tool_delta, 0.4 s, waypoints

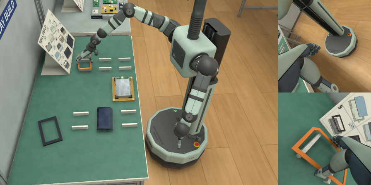R -318 1172 1406, 13 99 1, -99 13 -8, 81, tips 2 9 105, 18 107 92, 3 107 95, -11 108 90. L 256 1128 758, -3 99 -14, -17 -14 -98, 81, tips 12 27 93, 18 -106 93, 3 -107 95, -10 -107 91. Base. Camera 2004, 3 72 69, 100 -4 0

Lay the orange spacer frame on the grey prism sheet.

R499498483500500500490t500505500i500498501m500500500r500498501 L500500500t500500500i500500500m500500500r500501499 B500500500
